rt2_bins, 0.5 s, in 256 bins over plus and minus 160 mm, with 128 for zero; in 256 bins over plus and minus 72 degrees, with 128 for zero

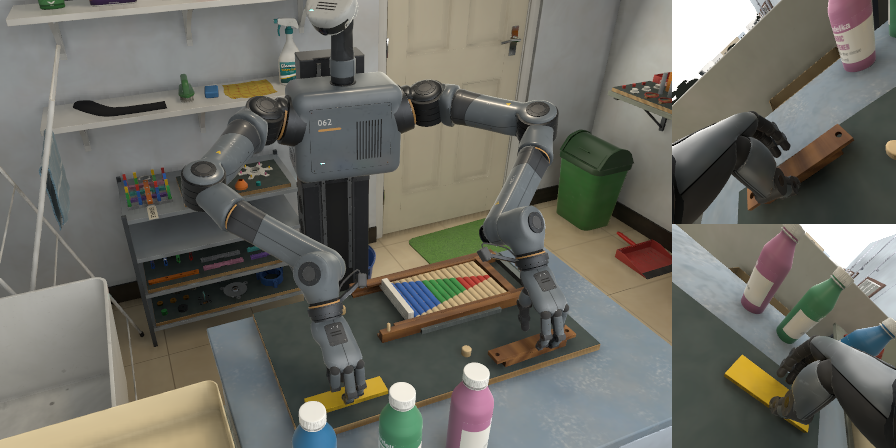R 722 -163 936, -2 -1 -100, 99 14 -2, 29, tips 17 24 123, 26 70 125, 6 70 125, -13 40 67. L 696 236 947, 0 0 -100, -99 -16 0, 40, tips 16 -19 123, 26 -75 124, 6 -75 125, -13 -41 66. Base. Camera 1466 -336 1748, -84 18 -52, 23 97 -2

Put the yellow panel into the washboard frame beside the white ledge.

0 128 128 121 128 128 128 127 128 120 128 129 135 128 128 136 128 128 128 128 128 128 128 128 128 128 149 128 128 128 128 128 128 128 128 128 128 128 128 128 128 128
